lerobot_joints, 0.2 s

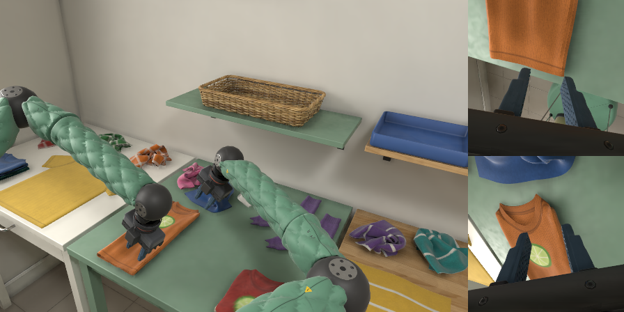R joints 90 32 -87 90 -75 68 63, 853 9 882, 1 47 -88, -12 -87 -47, 38. L joints 111 24 -107 123 103 -96 87, 561 30 883, 0 40 -92, -12 -91 -39, 38. Torso joints 497. Base. Camera 61 -546 1558, 77 43 -46, 50 -87 3
{"right_j1.pos": 90.1, "right_j2.pos": 31.7, "right_j3.pos": -87.2, "right_j4.pos": 90.4, "right_j5.pos": -75.4, "right_j6.pos": 68.4, "right_j7.pos": 63.1, "right_grip.pos": 35, "left_j1.pos": 111.0, "left_j2.pos": 24.0, "left_j3.pos": -107.2, "left_j4.pos": 123.0, "left_j5.pos": 103.0, "left_j6.pos": -96.2, "left_j7.pos": 87.2, "left_grip.pos": 35, "t1.pos": 497.3, "forward.pos": 0.0, "left.pos": 0.0, "turn_left.pos": 0.0}

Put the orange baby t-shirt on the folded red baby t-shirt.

{"right_j1.pos": 92.1, "right_j2.pos": 31.3, "right_j3.pos": -88.4, "right_j4.pos": 90.6, "right_j5.pos": -75.5, "right_j6.pos": 70.3, "right_j7.pos": 70.7, "right_grip.pos": 38, "left_j1.pos": 110.2, "left_j2.pos": 28.7, "left_j3.pos": -104.4, "left_j4.pos": 124.7, "left_j5.pos": 101.9, "left_j6.pos": -93.2, "left_j7.pos": 79.0, "left_grip.pos": 37, "t1.pos": 497.2, "forward.pos": 0.0, "left.pos": -0.1, "turn_left.pos": 0.0}
